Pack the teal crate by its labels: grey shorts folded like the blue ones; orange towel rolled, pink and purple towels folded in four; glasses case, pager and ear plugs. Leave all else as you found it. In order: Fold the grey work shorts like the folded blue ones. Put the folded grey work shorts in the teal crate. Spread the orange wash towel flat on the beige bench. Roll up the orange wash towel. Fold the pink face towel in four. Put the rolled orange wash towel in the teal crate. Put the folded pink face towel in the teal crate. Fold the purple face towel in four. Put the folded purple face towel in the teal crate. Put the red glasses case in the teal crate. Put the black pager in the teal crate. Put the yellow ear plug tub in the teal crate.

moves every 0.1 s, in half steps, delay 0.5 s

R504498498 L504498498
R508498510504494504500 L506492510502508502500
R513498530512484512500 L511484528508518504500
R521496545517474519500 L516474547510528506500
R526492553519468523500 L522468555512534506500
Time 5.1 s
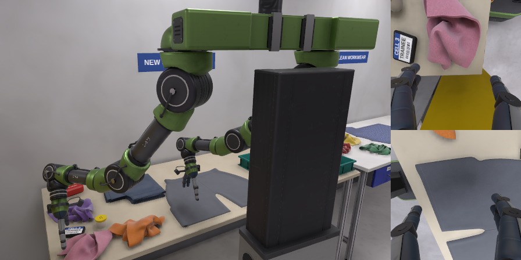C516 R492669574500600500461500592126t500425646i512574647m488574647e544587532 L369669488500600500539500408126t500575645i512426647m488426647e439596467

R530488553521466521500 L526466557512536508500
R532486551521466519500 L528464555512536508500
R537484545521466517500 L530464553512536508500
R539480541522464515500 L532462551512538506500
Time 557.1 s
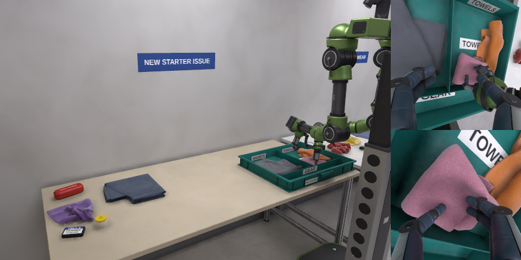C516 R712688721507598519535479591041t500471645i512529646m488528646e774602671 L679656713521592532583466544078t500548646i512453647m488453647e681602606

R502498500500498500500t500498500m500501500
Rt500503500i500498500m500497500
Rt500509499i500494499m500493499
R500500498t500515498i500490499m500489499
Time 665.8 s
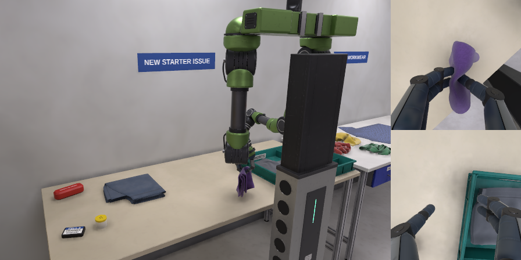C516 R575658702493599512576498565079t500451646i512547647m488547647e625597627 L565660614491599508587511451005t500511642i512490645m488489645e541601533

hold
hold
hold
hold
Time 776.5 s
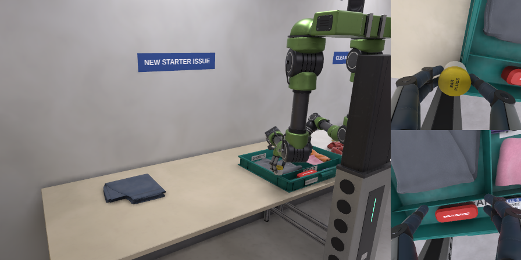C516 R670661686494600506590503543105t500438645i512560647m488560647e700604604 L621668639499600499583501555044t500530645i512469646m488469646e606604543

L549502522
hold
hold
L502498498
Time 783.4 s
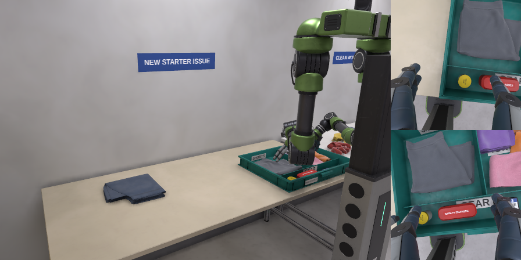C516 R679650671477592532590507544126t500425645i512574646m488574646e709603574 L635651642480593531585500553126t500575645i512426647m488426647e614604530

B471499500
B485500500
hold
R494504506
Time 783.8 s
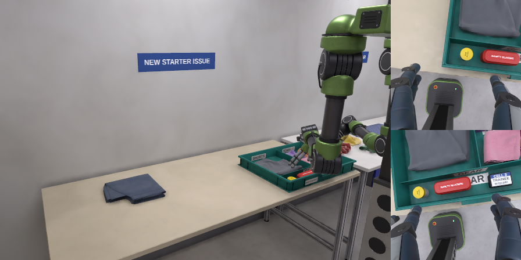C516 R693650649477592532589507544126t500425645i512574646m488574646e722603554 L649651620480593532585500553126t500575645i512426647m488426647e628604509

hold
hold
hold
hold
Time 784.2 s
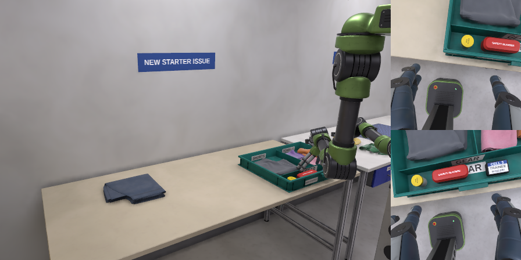C516 R698650642477592532589507544126t500425645i512574646m488574646e726603547 L653650613480593532585500553126t500575645i512426647m488426647e632604502

hold
hold
hold
hold
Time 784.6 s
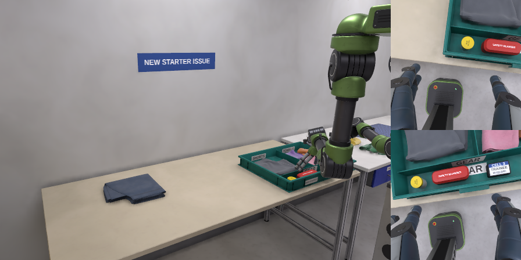C516 R697651644477592532590507544126t500425645i512574646m488574646e726603547 L652651615480593531585500553126t500575645i512426647m488426647e632604503

hold
hold
L502498494
hold
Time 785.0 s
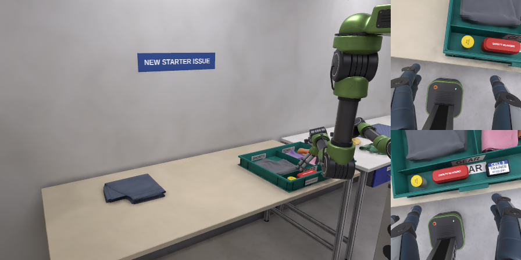C516 R697650643477592532590507544126t500425645i512574646m488574646e726603547 L653651614480593532585500553126t500575645i512426647m488426647e632604503

hold
hold
hold
hold
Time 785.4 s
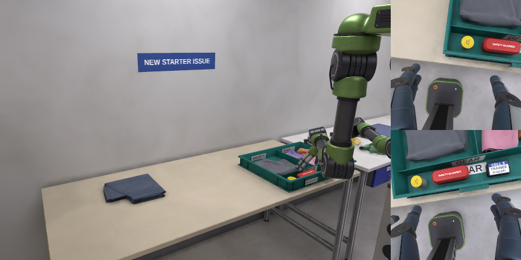C516 R697650643477592532590507544126t500425645i512574646m488574646e726603547 L652651614480593532585500553126t500575645i512426647m488426647e632604503

hold
hold
hold
hold
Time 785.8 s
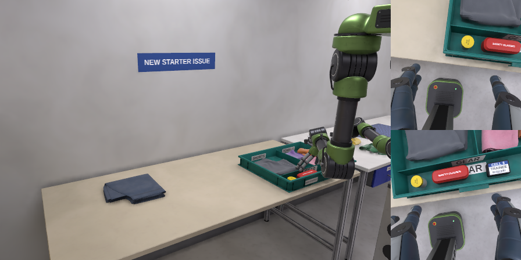C516 R697650643477592532590507544126t500425645i512574646m488574646e726603547 L653651614480593532585500553126t500575645i512426647m488426647e632604502

hold
hold
hold
hold
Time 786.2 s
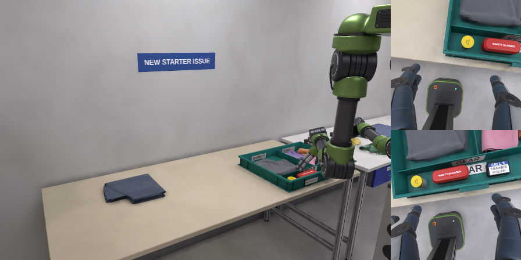C516 R697650643477592532589507544126t500425645i512574646m488574646e726603547 L653651614480593532585500553126t500575645i512426647m488426647e632604502

done
